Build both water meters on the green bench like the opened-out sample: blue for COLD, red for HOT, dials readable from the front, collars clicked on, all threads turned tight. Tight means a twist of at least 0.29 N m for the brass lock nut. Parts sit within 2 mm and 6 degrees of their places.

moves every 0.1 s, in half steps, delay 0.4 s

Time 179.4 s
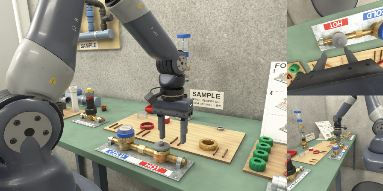C513 R522568396500600500415500553063e478446361

R536506513501466498500
R520502506501470498500
R510500503501476498500
R504500502500486500500
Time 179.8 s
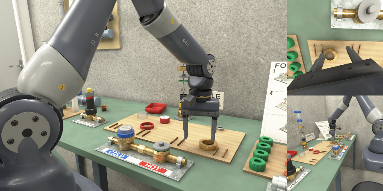C513 R544572404499600500404499528073e493457368

R500500500
hold
R498498499501500498500
hold
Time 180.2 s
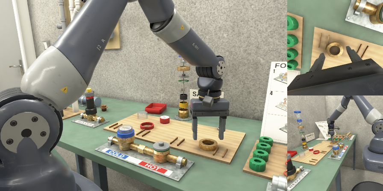C513 R550573406500600500400500505073e496460369

hold
R499514497
R500528496
R500530496
